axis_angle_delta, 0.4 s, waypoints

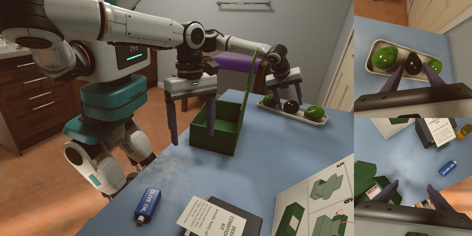R 465 -212 120, 12 -7 -99, -70 -72 -3, 99. L 752 308 55, 41 31 -86, 91 -3 42, 71. Base. Camera 610 -674 438, -34 81 -48, 92 39 1

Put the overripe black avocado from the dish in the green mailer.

right position: -3.3 -10.5 -3.5; rotation: 0.03 0.08 -1.00 24.3; gripper: 9.5
left position: 0.0 0.0 0.0; rotation: -0.95 0.00 0.30 0.1; gripper: 6.5
base: 0.0 0.0 0.0
